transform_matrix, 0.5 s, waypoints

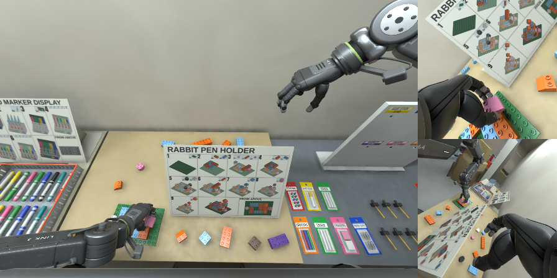R 450 -219 421, 0 1 -100, 7 100 1, 51, tips 13 7 105, 20 71 105, 6 71 105, -8 34 56, -18 33 50. L 268 208 75, -1 -1 -100, -96 28 0, 27, tips 13 -18 104, 20 -58 105, 6 -57 106, -8 -36 47, -18 -35 42. Base. Head 0 52. Camera 128 0 703, 62 0 -78, 0 -100 0
right matrix: -0.998 0.068 -0.002 0.450 0.068 0.998 0.006 -0.219 0.002 0.006 -1.000 0.421; gripper: 0.051; thumb: 0.013 0.007 0.105; index: 0.020 0.071 0.105; middle: 0.006 0.071 0.105; ring: -0.008 0.034 0.056; little: -0.018 0.033 0.050
left matrix: -0.279 -0.960 -0.006 0.268 -0.960 0.279 -0.005 0.208 0.007 0.004 -1.000 0.075; gripper: 0.027; thumb: 0.013 -0.018 0.104; index: 0.020 -0.058 0.105; middle: 0.006 -0.057 0.106; ring: -0.008 -0.036 0.047; little: -0.018 -0.035 0.042
base: 0.000 0.000 0.000
head: 0.000 0.900

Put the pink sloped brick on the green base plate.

right matrix: -0.998 0.068 -0.001 0.450 0.068 0.998 0.007 -0.219 0.001 0.007 -1.000 0.421; thumb: 0.013 0.008 0.105; ring: -0.008 0.034 0.055
left matrix: -0.113 -0.994 -0.006 0.262 -0.994 0.113 0.001 0.205 -0.001 0.006 -1.000 0.056; gripper: 0.011; thumb: 0.016 -0.049 0.093; index: 0.018 -0.043 0.101; middle: 0.005 -0.043 0.099; little: -0.018 -0.034 0.043
head: 0.003 0.903
